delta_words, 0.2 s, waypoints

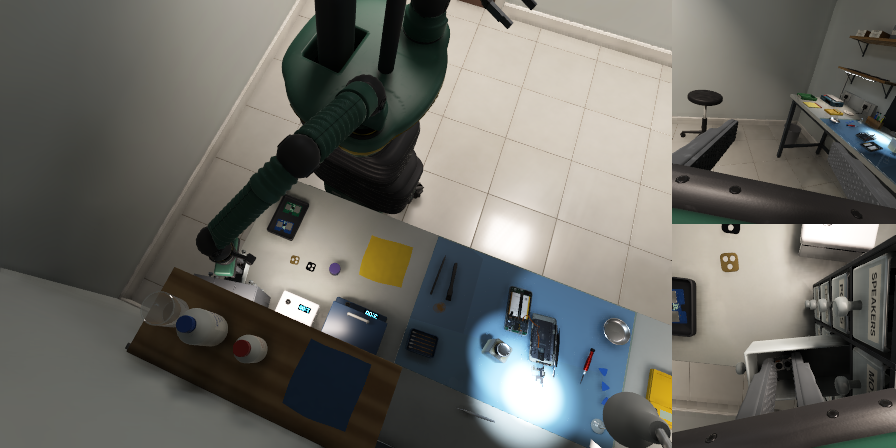R -309 1162 266, 0 100 0, -6 0 -100, 20. L 584 959 1043, 65 19 -74, -75 -2 -66, 110. Base. Camera 2083, -1 95 33, 100 1 0

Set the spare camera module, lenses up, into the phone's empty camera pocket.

R up 16 tipaway 0 close 3 L right 1 down 1 away 1 B500500500
